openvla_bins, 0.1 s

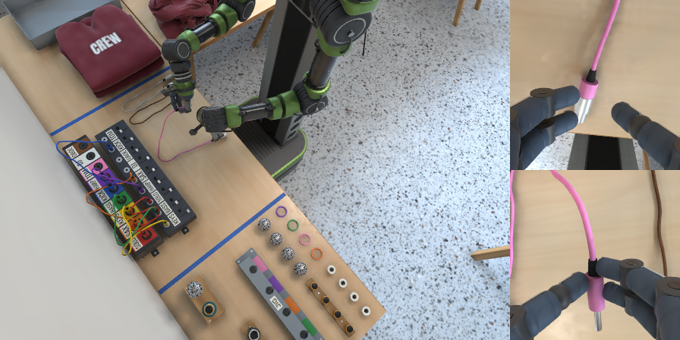R -289 -239 1299, -31 48 82, -61 -76 22, 7, tips 0 -13 144, 12 9 146, -12 12 146. L -166 -149 1336, 4 30 95, -62 -74 26, 26, tips 0 22 146, 12 -21 146, -12 -21 147. Base. Camera 2020, 9 -35 -93

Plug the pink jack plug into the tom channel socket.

128 128 128 128 128 128 0 128 128 128 128 128 128 128 128 128 129 130 131 129 131 135 53 128 128 128 128 128 128 128 128 128 128 128 128
